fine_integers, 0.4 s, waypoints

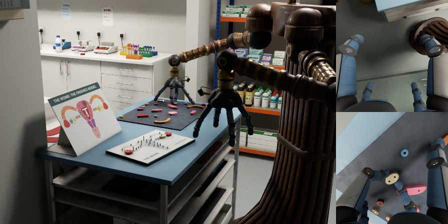R 440 -782 27, 0 1 -100, 45 89 0, 27, tips 0 -23 179, 133 0 168, 0 23 179, -134 0 167. L 479 430 235, 0 0 -100, -2 -100 0, 195, tips 0 110 179, 110 0 179, 0 -110 179, -110 0 179. Base. Camera 964 1904 774, -17 -94 -29, -98 17 1
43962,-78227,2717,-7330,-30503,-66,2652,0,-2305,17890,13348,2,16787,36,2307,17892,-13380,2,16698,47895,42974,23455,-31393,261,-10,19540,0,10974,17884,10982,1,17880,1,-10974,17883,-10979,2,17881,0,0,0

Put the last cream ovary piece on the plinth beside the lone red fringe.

45200,-75251,6631,-6668,-30653,-45,1096,0,-1970,17713,13604,2,16584,36,1654,17589,-12710,2,17123,47877,42959,23473,-31403,262,-13,19540,0,10974,17884,10980,1,17880,1,-10974,17883,-10983,2,17879,4,-1,-1
